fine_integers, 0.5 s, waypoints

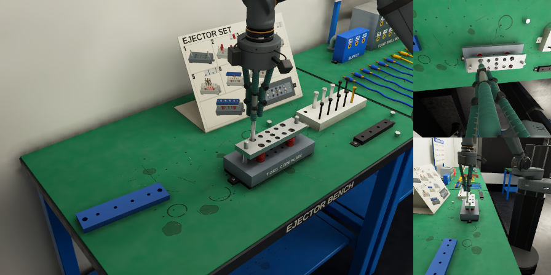R 522 -313 176, -1 0 -100, -35 -94 0, 15. Base. Camera 790 575 722, -13 -82 -56, -99 16 0
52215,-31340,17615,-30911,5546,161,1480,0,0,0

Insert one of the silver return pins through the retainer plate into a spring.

52210,-31313,16359,-30904,5549,156,772,9,5,1
